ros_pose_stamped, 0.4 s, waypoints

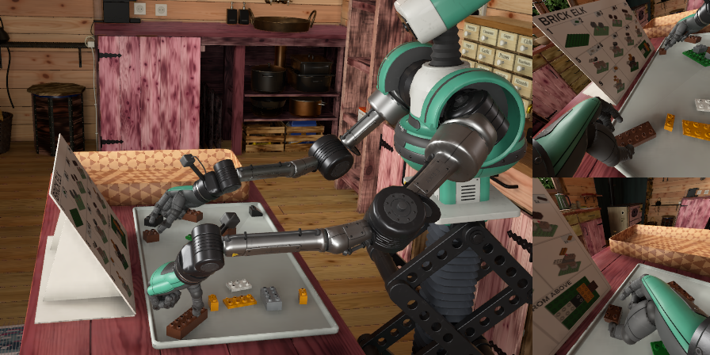R 686 -96 49, 58 25 -77, 41 -91 1, 29, tips 15 17 124, 15 77 125, 7 44 75, -10 40 66, -21 39 59. L 606 331 57, -18 -30 -94, -85 53 -1, 29, tips 15 -16 124, 15 -77 125, 6 -43 74, -10 -40 66, -22 -39 59. Base. Camera 556 1507 711, -8 -95 -32, -100 7 4
right_pose: {position: {x: 0.6857, y: -0.0959, z: 0.0490}, orientation: {x: -0.920, y: -0.199, z: -0.332, w: 0.067}}
right_gripper: {position: 0.0287}
right_thumb: {thumb_x: 0.0152, thumb_y: 0.0166, thumb_z: 0.1240}
right_index: {index_x: 0.0151, index_y: 0.0768, index_z: 0.1255}
right_middle: {middle_x: 0.0065, middle_y: 0.0439, middle_z: 0.0746}
right_ring: {ring_x: -0.0097, ring_y: 0.0400, ring_z: 0.0658}
right_little: {little_x: -0.0210, little_y: 0.0391, little_z: 0.0594}
left_pose: {position: {x: 0.6061, y: 0.3305, z: 0.0570}, orientation: {x: 0.479, y: -0.860, z: 0.088, w: 0.153}}
left_gripper: {position: 0.0289}
left_thumb: {thumb_x: 0.0153, thumb_y: -0.0165, thumb_z: 0.1243}
left_index: {index_x: 0.0150, index_y: -0.0773, index_z: 0.1252}
left_middle: {middle_x: 0.0063, middle_y: -0.0434, middle_z: 0.0745}
left_ring: {ring_x: -0.0098, ring_y: -0.0403, ring_z: 0.0658}
left_little: {little_x: -0.0217, little_y: -0.0393, little_z: 0.0593}
base: {forward: 0.0000, left: 0.0000, turn_left: 0.000}

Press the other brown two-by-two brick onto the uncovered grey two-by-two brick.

right_pose: {position: {x: 0.6970, y: -0.0909, z: 0.0284}, orientation: {x: -0.919, y: -0.198, z: -0.335, w: 0.068}}
right_gripper: {position: 0.0211}
right_thumb: {thumb_x: 0.0152, thumb_y: 0.0216, thumb_z: 0.1240}
right_index: {index_x: 0.0151, index_y: 0.0718, index_z: 0.1255}
right_middle: {middle_x: 0.0065, middle_y: 0.0439, middle_z: 0.0747}
right_ring: {ring_x: -0.0098, ring_y: 0.0400, ring_z: 0.0655}
right_little: {little_x: -0.0212, little_y: 0.0392, little_z: 0.0593}
left_pose: {position: {x: 0.6060, y: 0.3307, z: 0.0569}, orientation: {x: 0.479, y: -0.860, z: 0.088, w: 0.153}}
left_gripper: {position: 0.0290}
left_thumb: {thumb_x: 0.0155, thumb_y: -0.0163, thumb_z: 0.1243}
left_index: {index_x: 0.0150, index_y: -0.0768, index_z: 0.1252}
left_middle: {middle_x: 0.0063, middle_y: -0.0439, middle_z: 0.0742}
left_ring: {ring_x: -0.0098, ring_y: -0.0404, ring_z: 0.0657}
left_little: {little_x: -0.0216, little_y: -0.0393, little_z: 0.0594}
base: {forward: 0.0001, left: 0.0000, turn_left: 0.000}
